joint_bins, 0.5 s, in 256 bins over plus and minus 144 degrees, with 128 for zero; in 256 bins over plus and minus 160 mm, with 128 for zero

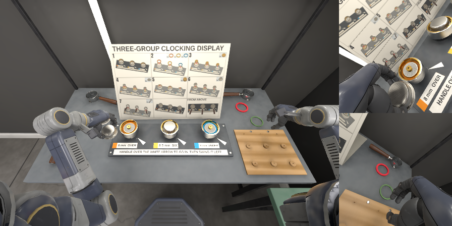R joints 93 56 -79 97 52 -66 7, 454 -460 121, -1 0 -100, 98 -17 -1, 26, tips 15 26 125, 24 68 126, 6 67 126, -10 40 66, -21 39 60. L joints 12 13 15 113 25 -100 -42, 426 270 110, -1 1 -100, -91 41 1, 55, tips 15 -11 124, 24 -81 125, 6 -81 125, -10 -43 56, -22 -42 51. Torso joints 664. Base. Head 0 53. Camera 106 -1 658, 60 0 -80, 0 -100 0

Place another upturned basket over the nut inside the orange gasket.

128 128 128 128 128 128 128 70 128 128 128 128 128 128 128 128 128 128 128 128 128 128 128 121 130 123 123 125 134 133 105 128 128 128 128 128 128 128 128 128 128 128 128 128 128 128 128 128 128 128 128 128
